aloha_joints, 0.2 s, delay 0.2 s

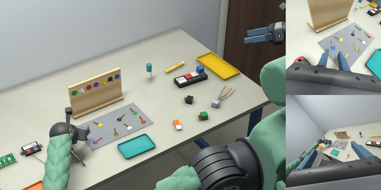R joints 41 38 -6 141 -102 76 30, 579 -147 1263, 51 81 -29, 75 -58 -31, 110. L joints 9 60 -10 107 79 -51 156, 760 472 856, 61 -48 -63, -62 -79 0, 30. Torso joints 657. Camera -673 714 2188, 73 -26 -63, -35 -94 -2
[0.150, 1.039, -0.167, 1.867, 1.387, -0.882, 2.720, 0.27, 0.708, 0.657, -0.108, 2.460, -1.776, 1.332, 0.524, 1.00, 0.657]

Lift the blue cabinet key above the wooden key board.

[0.182, 1.012, -0.196, 1.851, 1.353, -0.887, 2.736, 0.27, 0.708, 0.657, -0.108, 2.459, -1.776, 1.331, 0.523, 1.00, 0.656]
